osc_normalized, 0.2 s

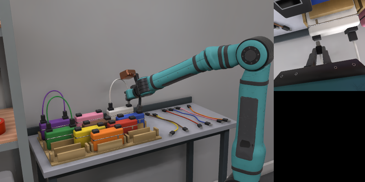R 734 -8 144, 82 -28 -49, 32 95 0, 19. Base. Camera -441 1145 645, 67 -69 -27, -72 -69 -3

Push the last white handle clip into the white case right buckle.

[-0.002, 0.004, -0.047, 0.000, 0.000, 0.000, 0.82, 0.000, 0.000, 0.000]
